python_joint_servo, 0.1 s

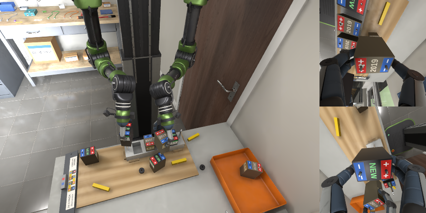R joints -17 -19 125 -23 -73 -146, 395 -171 255, 0 -1 -100, -95 30 0, 63, tips 0 -40 145, 12 40 147, -12 40 146. L joints -40 -6 107 -36 -65 -116, 457 -12 229, 20 -15 -97, 95 27 15, 64, tips 0 40 145, 12 -41 147, -12 -41 146. Torso joints 844. Base. Camera 852 -163 901, -65 21 -73, 27 96 4
right.servo_j([-0.296, -0.324, 2.181, -0.403, -1.274, -2.540])
right.gripper.move(0.063)
right.move_thumb(0.000, -0.040, 0.145)
right.move_index(0.012, 0.040, 0.147)
right.move_middle(-0.012, 0.040, 0.146)
left.servo_j([-0.692, -0.104, 1.860, -0.628, -1.136, -2.031])
left.gripper.move(0.064)
left.move_thumb(0.000, 0.040, 0.145)
left.move_index(0.012, -0.041, 0.147)
left.move_middle(-0.012, -0.041, 0.146)
torso.move(0.844)
base.move(0.000, 0.000, 0.000)

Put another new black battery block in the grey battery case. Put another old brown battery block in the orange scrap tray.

right.servo_j([-0.382, -0.356, 2.116, -0.297, -1.122, -2.685])
right.gripper.move(0.048)
right.move_thumb(0.000, 0.005, 0.127)
right.move_index(0.012, 0.001, 0.136)
right.move_middle(-0.012, 0.002, 0.135)
left.servo_j([-0.518, -0.092, 1.851, -0.613, -1.111, -2.073])
left.gripper.move(0.049)
left.move_thumb(0.000, -0.004, 0.128)
left.move_index(0.012, -0.001, 0.135)
left.move_middle(-0.012, 0.000, 0.135)
